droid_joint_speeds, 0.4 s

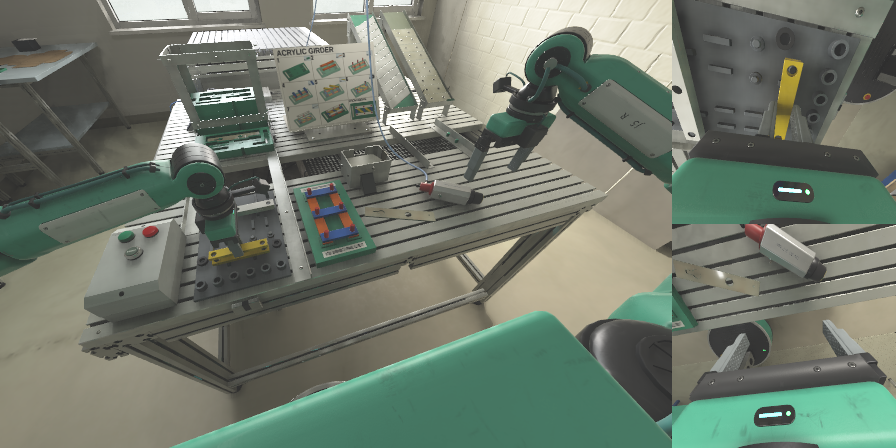R joints 79 82 -56 112 -83 112 -150, 449 -491 181, 0 -1 -100, 0 -100 1, 110. L joints 85 33 -83 112 87 -95 -11, 510 95 50, 0 0 -100, -100 -1 0, 21. Torso joints 493. Camera 130 -25 483, 65 -20 -74, -30 -95 0

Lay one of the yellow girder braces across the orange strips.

[0.00, 0.00, 0.00, 0.00, 0.00, 0.00, 0.00, 0.00, 0.10, -0.32, 0.07, -0.20, 0.09, -0.10, 0.60, 1.00, 0.000]
